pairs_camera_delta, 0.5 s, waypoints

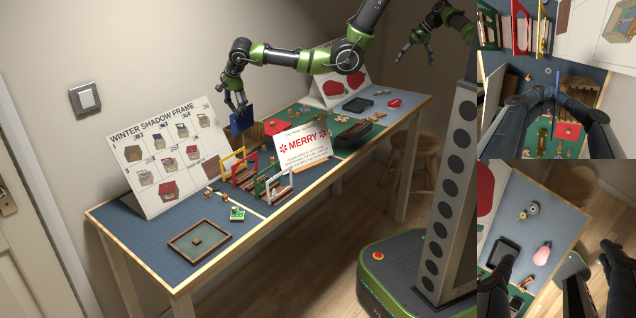R 817 -456 1755, 5 79 61, 99 6 -16, 126, tips 0 -75 146, 12 74 147, -12 74 147. L -6 -179 1415, 16 88 45, -71 -21 67, 0, tips 0 6 144, 12 -8 146, -12 -8 146. Base. Camera 1590, -9 -86 -51

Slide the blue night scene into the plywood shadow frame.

R: position x=+0 y=+0 z=+0 rotation rx=+0.0 ry=+0.0 rz=+0.1 | L: position x=-16 y=-55 z=+106 rotation rx=-0.6 ry=-1.2 rz=-0.7 grip=+1 thumb thumb_x=+0 thumb_y=-15 thumb_z=-8 index index_x=+0 index_y=+12 index_z=-6 middle middle_x=+0 middle_y=+12 middle_z=-6 | base forward=+0 left=+0 turn_left=+0.0
